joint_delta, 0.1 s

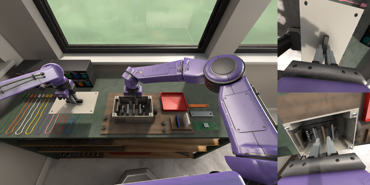R joints 105 11 58 83 89 76 48, 515 -15 145, 0 0 -100, -10 -100 0, 22. L joints 111 54 55 93 -53 -86 -38, 537 319 180, 0 0 -100, 100 -9 0, 13. Torso joints 817. Base. Head -6 52. Camera 126 -7 727, 62 -6 -78, -10 -100 0

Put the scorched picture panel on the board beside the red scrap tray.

R494500497501497493504500 L501500500501500499501494
